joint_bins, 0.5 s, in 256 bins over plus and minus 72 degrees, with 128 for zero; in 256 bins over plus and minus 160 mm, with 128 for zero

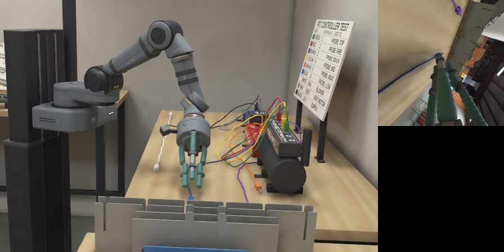R joints 15 -8 48 113 -119 60 -8, 639 -315 905, 28 -80 -54, 90 2 43, 28. Torso joints 728. Base. Camera 1033 -1457 1347, -33 92 -23, 94 34 3

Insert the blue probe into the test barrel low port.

134 129 135 121 120 123 129 55 128 128 128 128
